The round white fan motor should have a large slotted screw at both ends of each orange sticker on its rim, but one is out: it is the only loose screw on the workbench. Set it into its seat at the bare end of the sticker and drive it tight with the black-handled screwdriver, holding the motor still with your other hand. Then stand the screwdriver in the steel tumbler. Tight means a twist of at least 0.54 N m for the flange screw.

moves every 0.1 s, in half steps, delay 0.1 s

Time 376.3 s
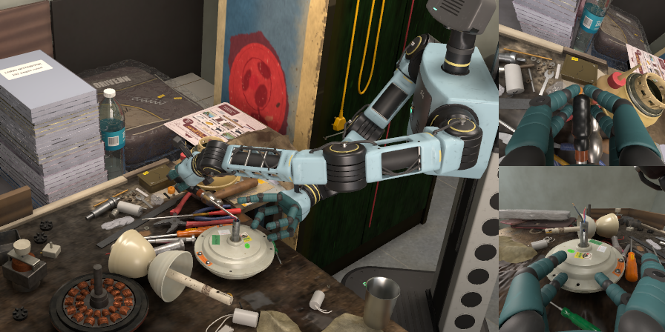C533 R527770612428518433432500574098t519472631i519586620m481528631r481470631e598764718 L474765655458566563562470573003t519510631i519490632m481480635r481520635e567712592

L504450500e501470494
L504470502
hold
hold
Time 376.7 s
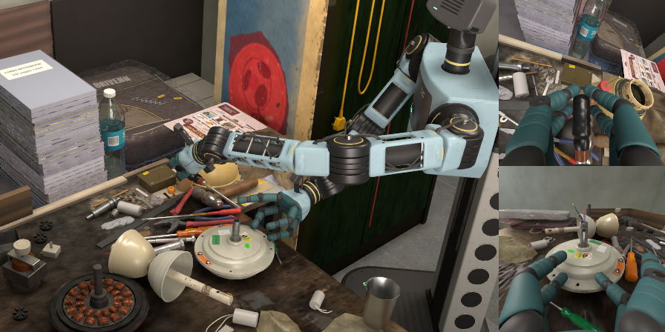C533 R527771612428518433432500574098t519472631i519586620m481528631r481470631e598764718 L475759655458566563562470573003t519510631i519490632m481480635r481520635e567708591

hold
L498494496498506500500
L493488491498512500500
L492474483496518498500
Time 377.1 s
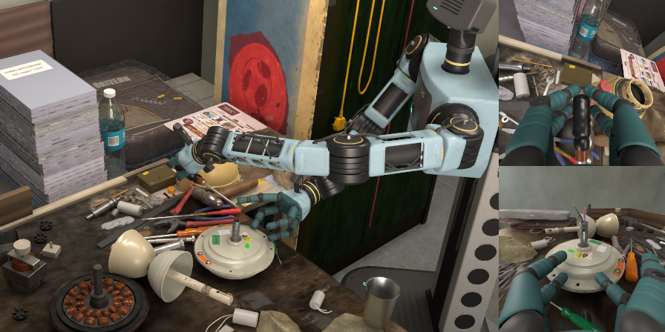C533 R527770612428518433432500574098t519472631i519586620m481528631r481470631e598764718 L474758654460566564564470571003t519510631i519490632m481480635r481520635e567709592

L493458475492518499500
L502434468488514497500
L514420464484506498500
L531418456482496498500
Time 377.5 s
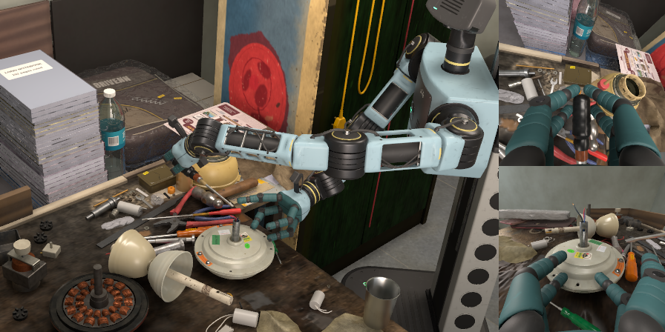C533 R527771612428518433432500574098t519472631i519586620m481528631r481470631e599764718 L474749648467570563570473567003t519510631i519490632m481480635r481520635e566705594

L548428446482486498500e539426431
L569444434482474498500e560426407
L584456424484466498500e578428401
L594468419488464497500e588442402
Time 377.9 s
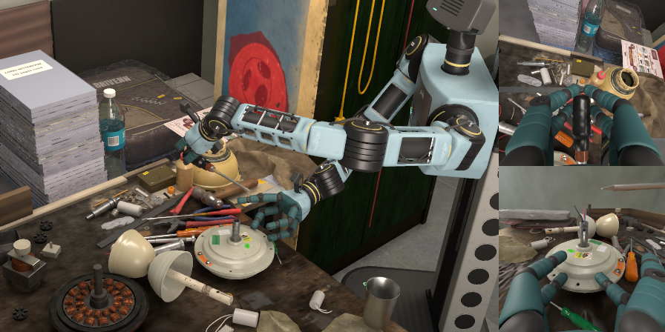C533 R527771612428518433432500574098t519472631i519586620m481528631r481470631e598765718 L484738637460577550560481578003t519510631i519490632m481480635r481520635e576692579

L596476417490466497500e591460410
L593486415494470499500e591494412
L591492412494476501500
L589496410496478502500
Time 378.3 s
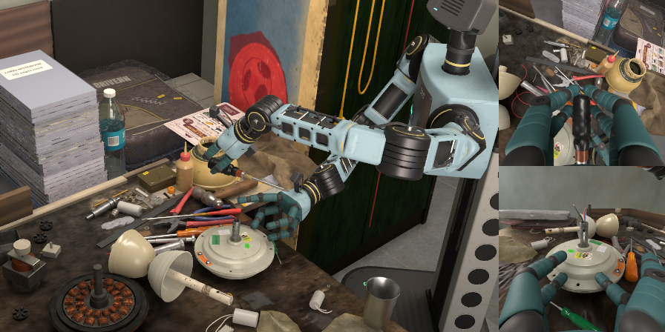C533 R527771612428518433432500574098t519472631i519586620m481528631r481470631e598764718 L500735622451579538544485589003t519510631i519490632m481480635r481520635e593689563

L589498408496480502500e599554427
L587498408496480502500
L587502408494482501500
L585508410496484500500
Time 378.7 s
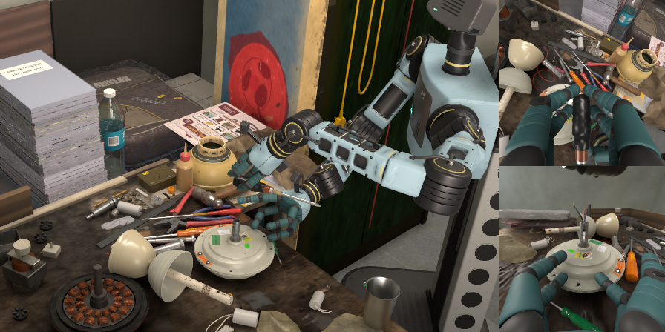C533 R527770612428518433432500574098t519472631i519586620m481528631r481470631e598764718 L515735605445578530533488594003t519510631i519490632m481480635r481520635e611699551

L583518414496484502500
L578536421498488504500
L575556427498492504500
L569574436500496504500
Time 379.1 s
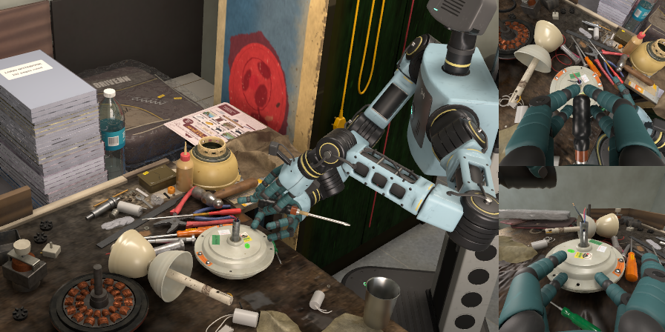C533 R527770612428518433432500574098t519472631i519586620m481528631r481470631e598764718 L529741590441577524526490596003t519510631i519490632m481480635r481520635e630715548

L562584445501498506500e597584520
L550590458503498506500
L537592470503498506500
L522590483501498506500
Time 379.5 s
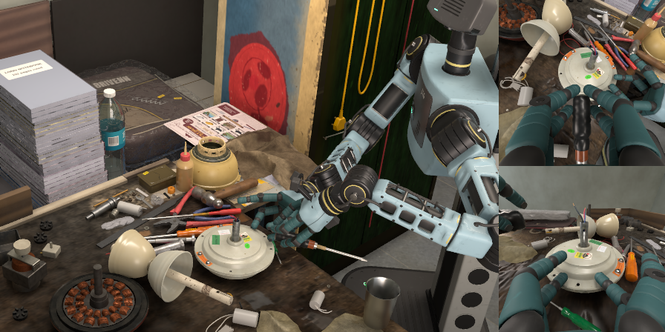C533 R527770612428518433432500574098t519472631i519586620m481528631r481470631e598764718 L538756582437574525525489596003t519510631i519490632m481480635r481520635e646728552

L513582493501500506500e533498506
L508564499501500506500e518490502
L506544501e510482497
L504522502
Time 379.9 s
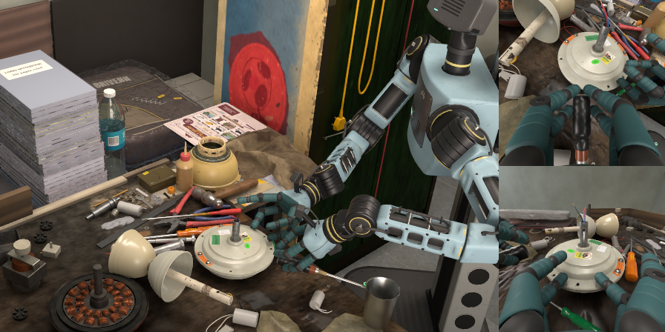C533 R527771612428518433432500574098t519472631i519586620m481528631r481470631e598764718 L539769581435572525526490596003t519510631i519490632m481480635r481520635e650727553

L502508502
hold
hold
hold
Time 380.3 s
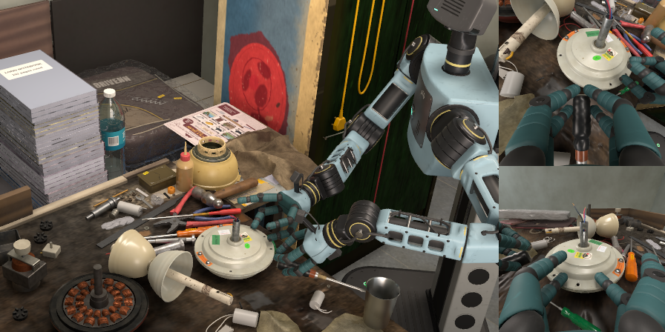C533 R527771612428518433432500574098t519472631i519586620m481528631r481470631e598765718 L539770581435572525525490596003t519510631i519490632m481480635r481520635e650726552

L502504502
L502512502e496488496
L500524502500500498500e489476491
L500532502e483470490
L500536504500500496500e479468488
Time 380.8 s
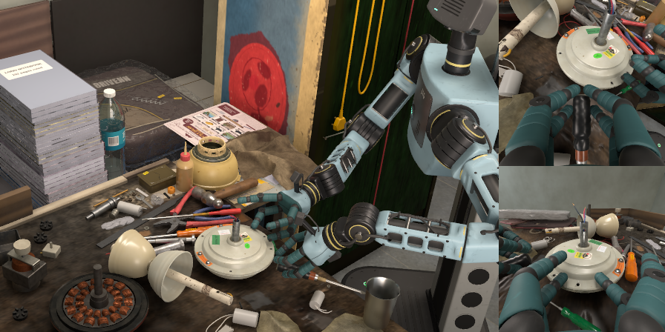C533 R527771612428518433432500574098t519472631i519586620m481528631r481470631e598764718 L539773581435572525525490596003t519510631i519490632m481480635r481520635e649723551

L502534504498500496500e479472490
L502528502e481476492
L502522502e485480494
L502514502
